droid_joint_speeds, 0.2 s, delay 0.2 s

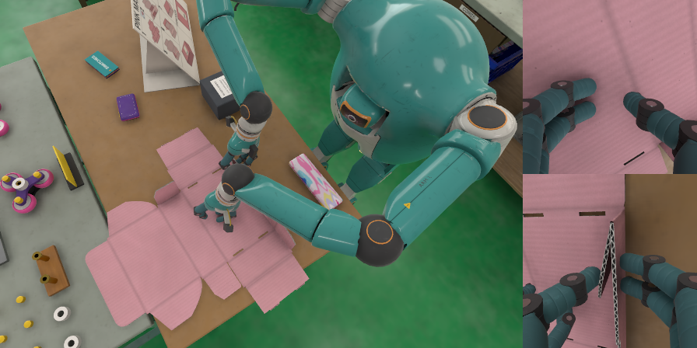R joints 116 52 -100 116 -104 65 91, 472 -74 865, 28 3 -96, -96 -5 -28, 14, tips 0 -16 143, 12 16 145, -12 16 145. L joints 101 36 -85 82 -106 64 49, 592 5 825, 30 -12 -95, 87 -38 32, 23, tips 0 21 145, 12 -20 147, -12 -20 147. Torso joints 432. Base. Camera 653 271 1678, -26 -32 -91, -84 54 5

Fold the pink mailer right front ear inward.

[0.27, 0.18, -0.02, 0.30, 0.00, 0.04, 0.17, 0.70, 0.000, -0.045, 0.011, 0.000, 0.046, 0.006, 0.000, 0.045, 0.006, 0.03, 0.02, 0.01, 0.03, 0.00, 0.02, 0.01, 0.64, 0.000, 0.000, 0.000, 0.000, 0.000, 0.000, 0.000, 0.000, 0.000, -0.008, 0.000, 0.000, 0.00]
